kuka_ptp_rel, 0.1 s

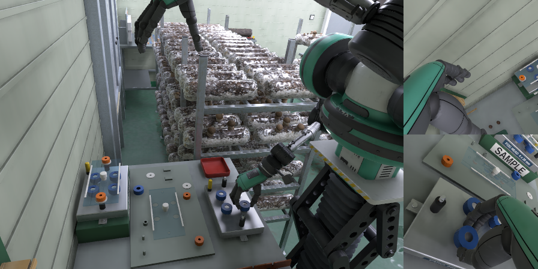R joints -33 23 -27 130 -23 -62 47, 260 -125 57, 1 2 -100, 100 -10 1, 31, tips 16 23 125, 24 68 125, 6 69 125, -10 42 56, -22 42 51. L joints 121 5 -85 61 -98 91 -125, 532 -50 605, 0 0 -100, -100 0 0, 96, tips 15 12 123, 21 -106 124, 4 -106 125, -13 -107 122, -28 -104 102. Torso joints 446. Base. Camera 603 526 720, -22 -85 -48, -97 22 6

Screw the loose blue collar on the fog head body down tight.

R: PTP_REL {A1 -0.24, A2 -0.73, A3 -0.24, A4 -0.10, A5 -1.80, A6 -0.74, A7 2.42}
R: GRIP(15.9)
L: PTP_REL {A1 0.06, A2 -0.09, A3 0.01, A4 0.05, A5 0.00, A6 0.06, A7 0.12}
